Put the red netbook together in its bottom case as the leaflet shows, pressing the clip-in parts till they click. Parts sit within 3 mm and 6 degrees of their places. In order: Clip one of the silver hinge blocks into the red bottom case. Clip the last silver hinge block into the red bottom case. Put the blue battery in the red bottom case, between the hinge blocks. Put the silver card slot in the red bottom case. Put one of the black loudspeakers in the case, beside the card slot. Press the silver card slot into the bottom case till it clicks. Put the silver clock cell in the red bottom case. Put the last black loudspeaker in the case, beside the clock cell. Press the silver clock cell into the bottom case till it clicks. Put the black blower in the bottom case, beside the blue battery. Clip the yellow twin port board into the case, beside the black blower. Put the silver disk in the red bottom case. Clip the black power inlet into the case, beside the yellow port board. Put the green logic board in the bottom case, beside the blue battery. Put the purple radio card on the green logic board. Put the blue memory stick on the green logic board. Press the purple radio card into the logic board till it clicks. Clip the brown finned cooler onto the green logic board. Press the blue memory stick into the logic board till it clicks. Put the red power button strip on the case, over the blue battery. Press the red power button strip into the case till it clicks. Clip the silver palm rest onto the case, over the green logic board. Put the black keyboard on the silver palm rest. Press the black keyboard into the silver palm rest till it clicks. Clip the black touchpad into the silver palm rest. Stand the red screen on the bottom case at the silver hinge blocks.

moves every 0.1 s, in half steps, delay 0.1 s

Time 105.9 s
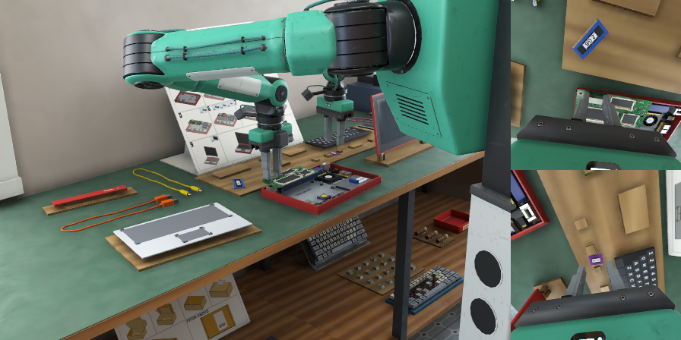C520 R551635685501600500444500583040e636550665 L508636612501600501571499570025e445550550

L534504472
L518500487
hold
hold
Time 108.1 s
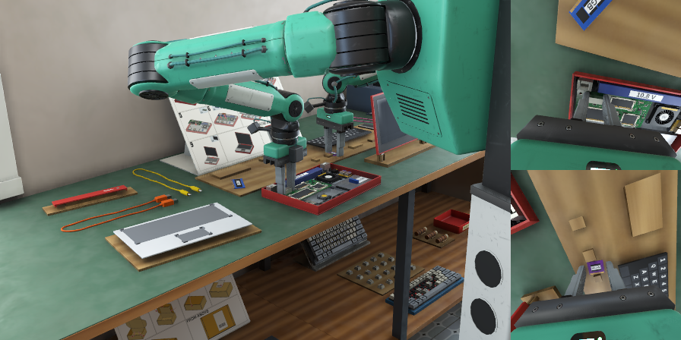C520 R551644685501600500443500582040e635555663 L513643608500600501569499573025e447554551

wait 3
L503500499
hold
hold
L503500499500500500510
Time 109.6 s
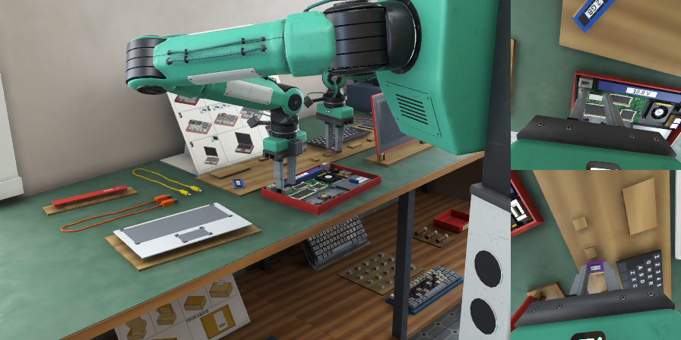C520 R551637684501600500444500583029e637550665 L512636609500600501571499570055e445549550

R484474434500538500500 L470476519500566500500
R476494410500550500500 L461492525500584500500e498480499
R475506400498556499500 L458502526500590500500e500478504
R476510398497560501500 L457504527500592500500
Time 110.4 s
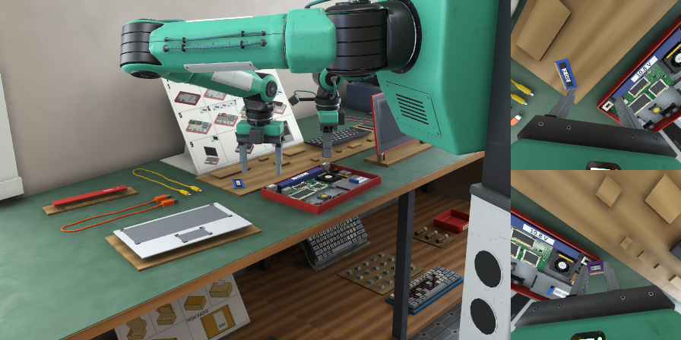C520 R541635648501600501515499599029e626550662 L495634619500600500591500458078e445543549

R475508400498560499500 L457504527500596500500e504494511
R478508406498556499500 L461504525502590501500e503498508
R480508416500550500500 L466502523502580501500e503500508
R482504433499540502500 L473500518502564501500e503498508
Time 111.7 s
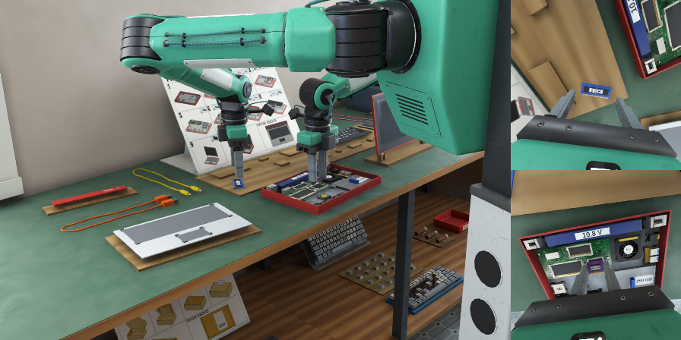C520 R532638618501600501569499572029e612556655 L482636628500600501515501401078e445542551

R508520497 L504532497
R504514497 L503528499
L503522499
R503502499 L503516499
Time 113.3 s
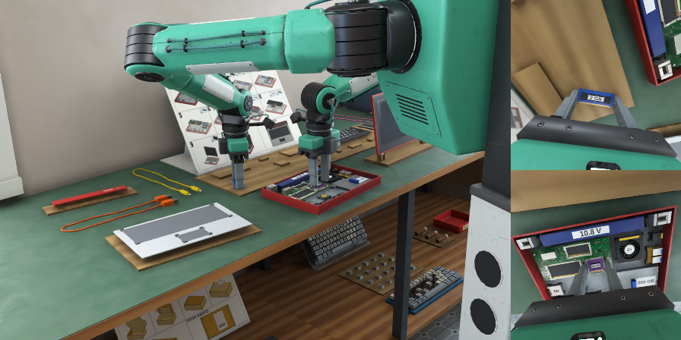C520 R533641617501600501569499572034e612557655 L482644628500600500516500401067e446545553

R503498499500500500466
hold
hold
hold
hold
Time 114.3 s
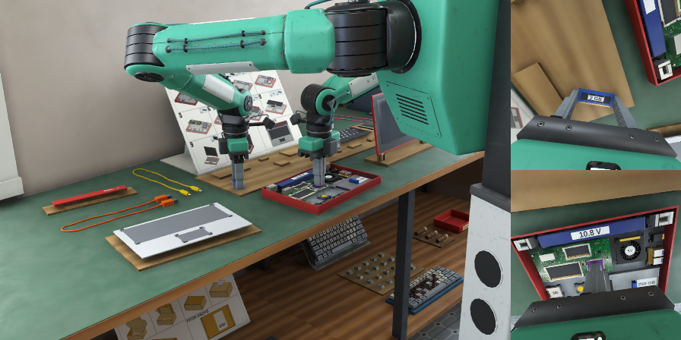C520 R533642618501600501569498572000e612558655 L482644628500600500516500401067e446545553

R503536499
hold
R503536499
hold
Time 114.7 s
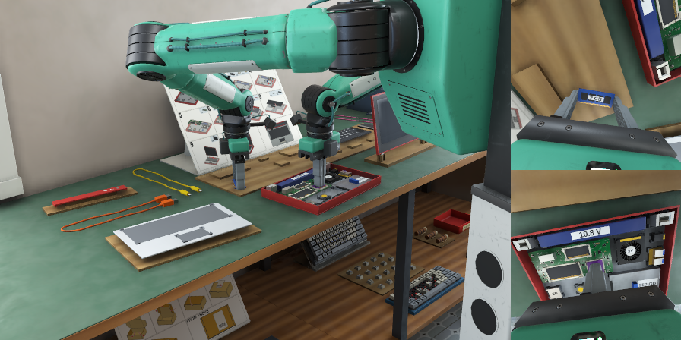C520 R533642618500600502569498572000e612559655 L483644627500600500516500401067e446546553

hold
R503514499 L498480499
R503490499 L500458500500498500500
R504456502500504500500 L508440497501490498500e496470491
R509426509502510501540 L519438489500476500500
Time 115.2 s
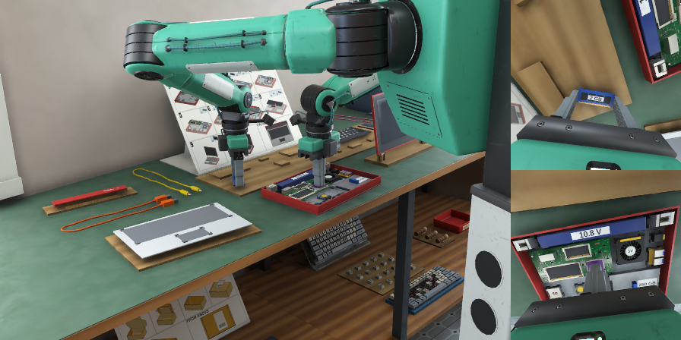C520 R533641618502600501569498572000e613556656 L482639628500600500517500402067e445542551

R522438536504530500540 L538458479500450500500
R535470565507554499540 L551484470499426502500
R543490591511570501533 L559502467499412502500
R547498602513576500500 L562508466500408500500e503510508
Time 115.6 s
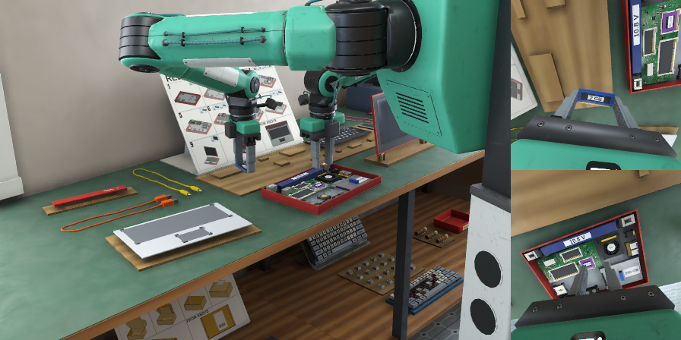C520 R538630628502600505587496549051e621551660 L490632623499600501556501417067e445541550

R550502606514576498500e546492516 L563510465500406500500e504512513
R549502603515576497500e538490513 L561508464498404499500e505518512
R548502605518574496500 L561510464498404499500e505524512
R550504604518574496500 L560512465500404500500e505526512
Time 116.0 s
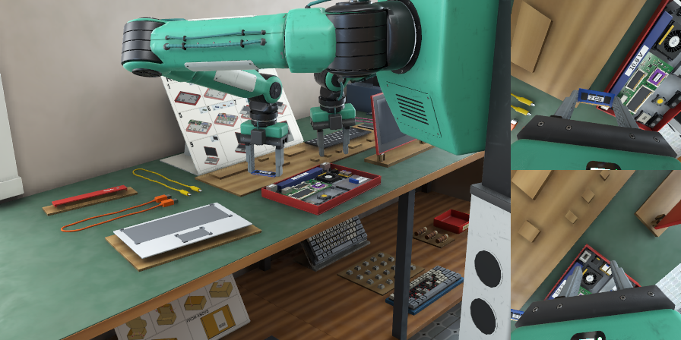C520 R547631648507599513600493500054e629549663 L501634616500600500594500465067e445543551

R552502605519574494500 L563510465500404500500e507530513
R553500603518572491500 L563510465500406500500e507532513
R554500601517570493500 L557508468500416500500e510528516
R555498600515570492500 L548508473500426500500
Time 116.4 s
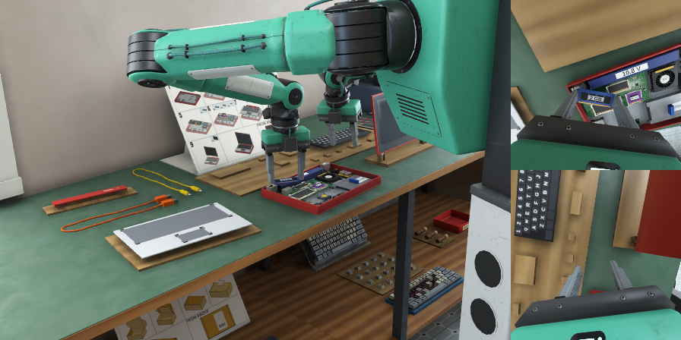C520 R559631674522596518581493441054e635549664 L516637608500600500591500542067e447551554

R559498597513564493500 L535504480500444500500
R560498593511556496500 L525502486500462500500
R563500592508548497500 L513500491500482500500
R563502592507544499500 L506500496500494500500
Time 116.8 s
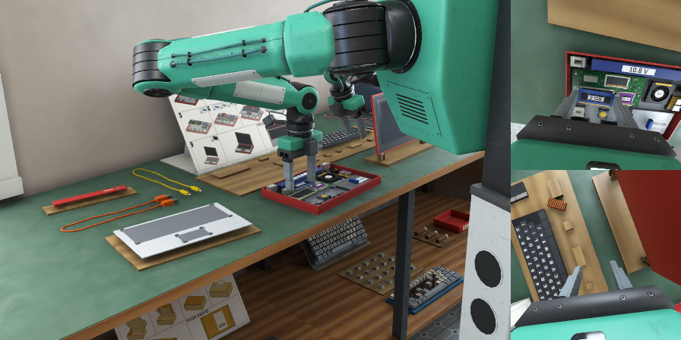C520 R571631695533593514546497411054e639550665 L522638605501600500570499572067e448555556

R560506593504540500500
R559506592504536500500
R552506583504530500500
R544504572504526500500
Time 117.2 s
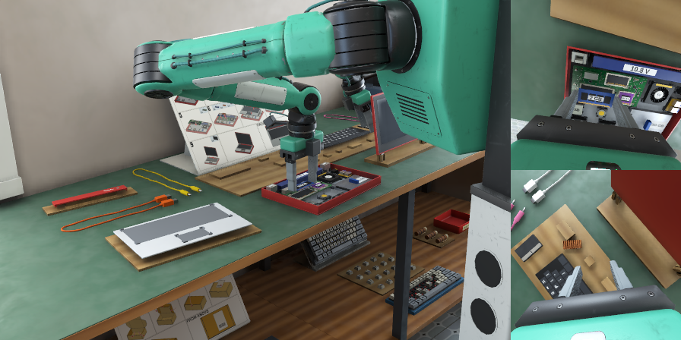C520 R584633715537593506517499402054e639553665 L523638605501600500569499573067e448555556

R534504553503520499500
R523502534502512501500
R511500514502504501500
R505498503
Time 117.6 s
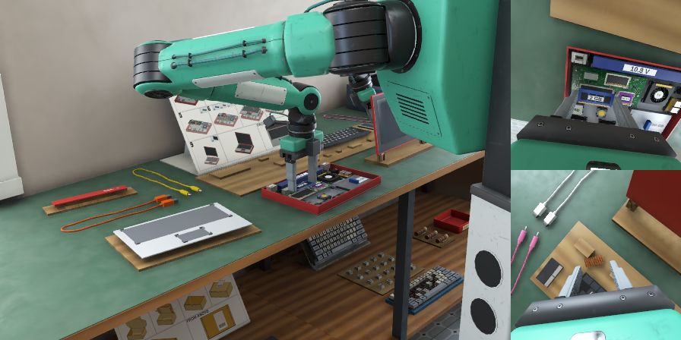C520 R590634725537593502504500400054e636555664 L522638605501600500569499573067e448555555

hold
hold
R504500500499498511500 L502510496502500501500
R507500499499494524500 L502522496
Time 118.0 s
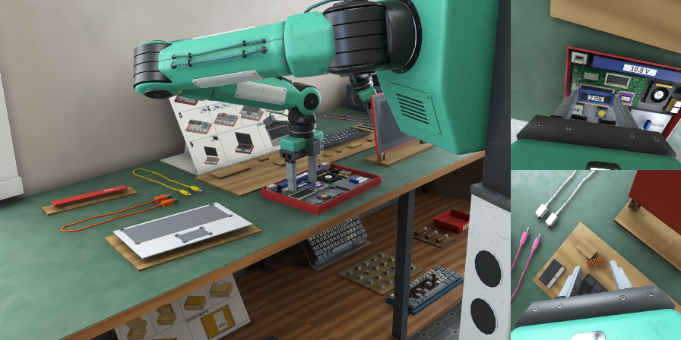C520 R590634725536593502505501400054e636555664 L522638605501600500569499573067e448555555

R510500498499492533500 L504520497
R508502497498492535500 L503514499
R508506497496492534500
R505510498495494531500 L501502498
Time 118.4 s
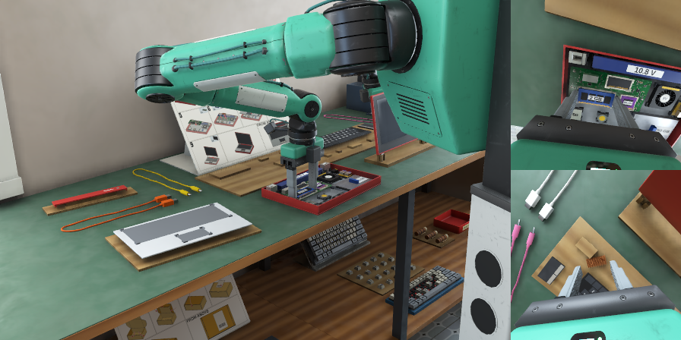C520 R592635726511599502511501401054e654555666 L523642604500600501569499573067e449557555

R504522497496496521500
R502532496499498511500
R501530498
R503522499
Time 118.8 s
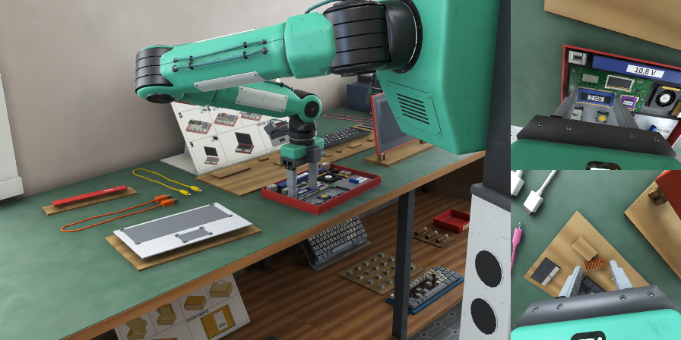C520 R593641726500600501513500401054e658559665 L523642604500600501569499573067e449557556

R501510498
hold
hold
R501498498500500500480 L501500498502500501510
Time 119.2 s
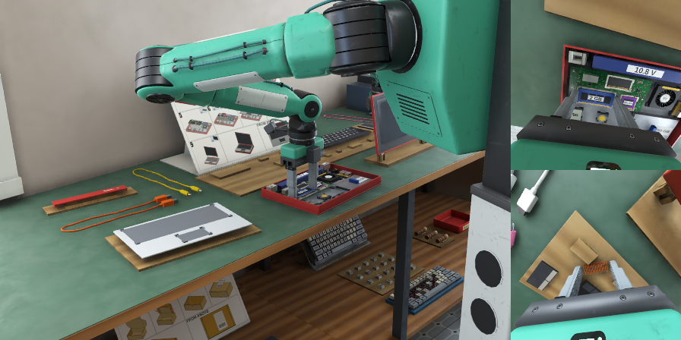C520 R593642726500600501513501401054e658560665 L523642604500600501569499573067e449557556

L501500498502500501504
hold
hold
hold
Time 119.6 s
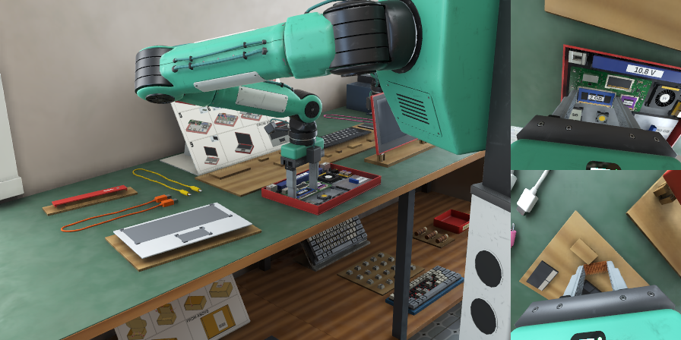C520 R593643726500600501513501401043e658560665 L523642604500600502569499573070e449557556

hold
L501496498
L501492498500500500500
L501490498
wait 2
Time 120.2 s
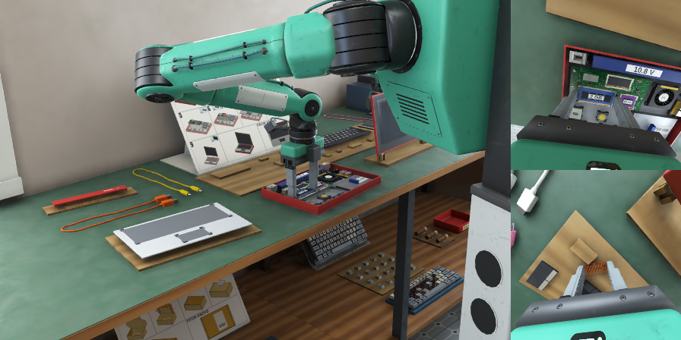C520 R592643726500600501513501401043e658560665 L523641604500600501569499573071e449557555

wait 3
L498498499
hold
hold
L501500498
hold
L501500498500500500460
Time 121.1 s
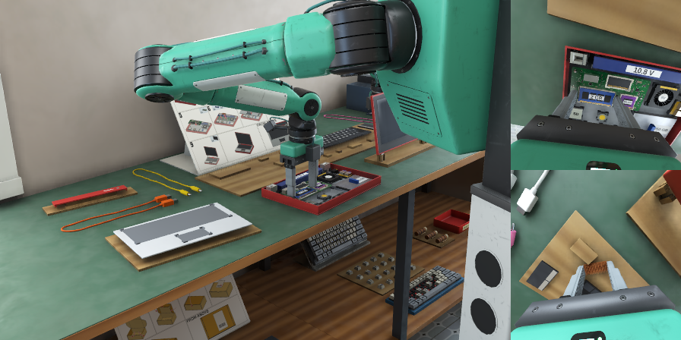C520 R592643726500600501513501401043e658560665 L522641604500600501569499573071e448557555

L501498498500500500460
L501498498500500500460
L501498498500500500460
L501498498500500500476
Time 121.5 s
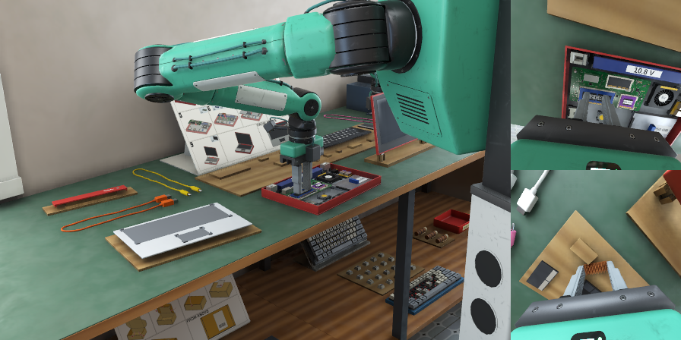C520 R592643726500600501513501401043e658560665 L522641604500600501569499573003e448557555

hold
L501500498
L503510499
L503520499
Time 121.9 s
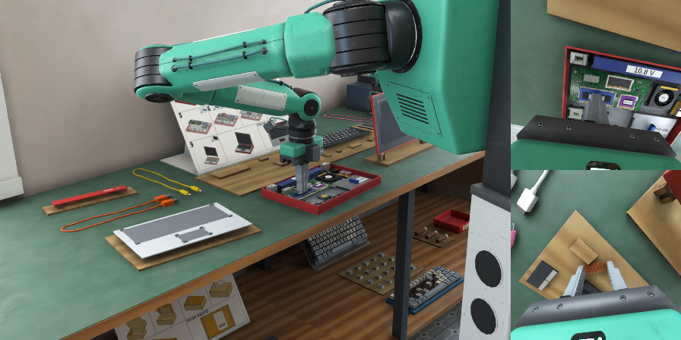C520 R592643726500600501513501401043e658560665 L522641604500600501569499573000e448557555

L500528500e506508510
L500538500
R500500500 L500538500
hold
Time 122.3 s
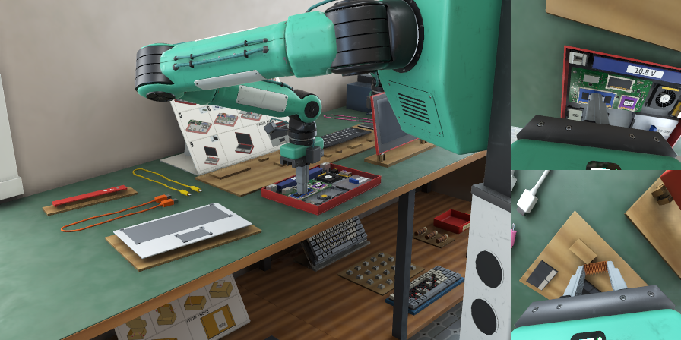C520 R593642725500600501513501401043e657560665 L522642604500600502569499573000e449557556

hold
hold
R500478500 L500518500
R498456499 L500494500500500500535
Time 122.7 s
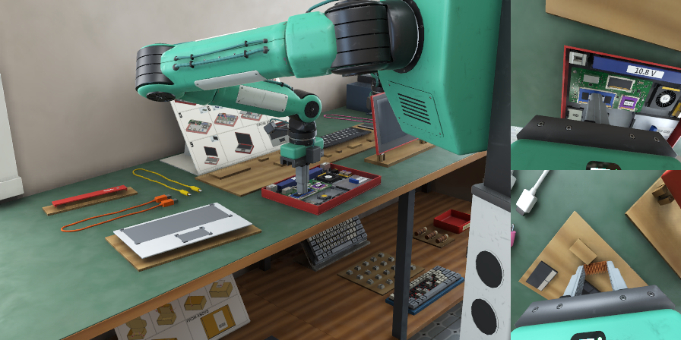C520 R593641725500600501513501401043e658560665 L522642604500600501569499572000e449557556

R494438495500496500500 L497462501500502500500
R488430480500488500500 L489434499503506499500
R473446452501472503500 L457442496503518499500
R453474429499456502500 L423468497500530500500e473458439
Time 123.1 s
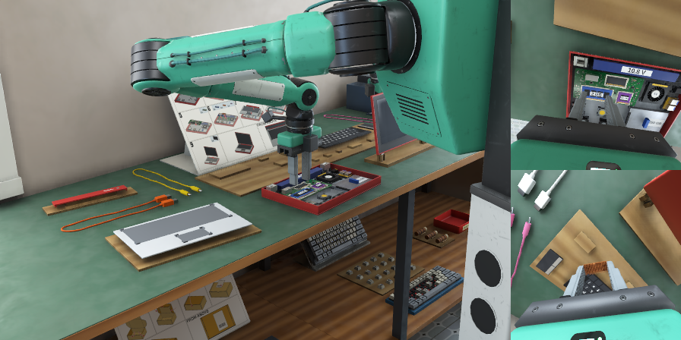C520 R589629721500600501523501403043e662553666 L518633605500600502573499568035e446551551

R439496417498438504500e486496502 L399490500498538499500e476464432
R432504414498428504500 L390500505500542500500e480476429
R434508413498420504500 L388504504500544500500e484482434
R438510410497416501500 L390502500500544500500e490486441
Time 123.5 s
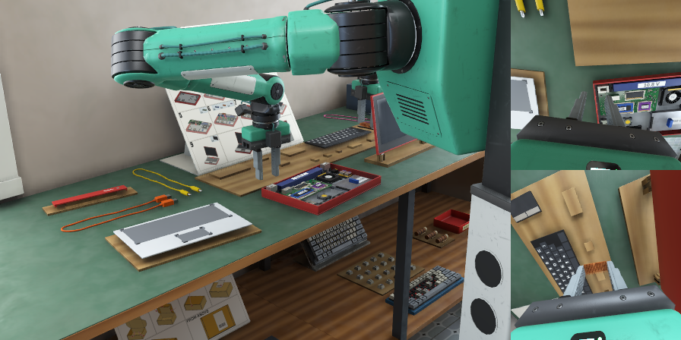C520 R575629703498600499569501427043e659553666 L495632605500600501590499543035e441545535

R441510409497418501500 L392500501500544500500e492486449
R441508409497420501500 L392502501500544500500e495490457
R442504410498424499500 L391504503502544501500e497490467
R445498409498430499500 L391502503501544503500
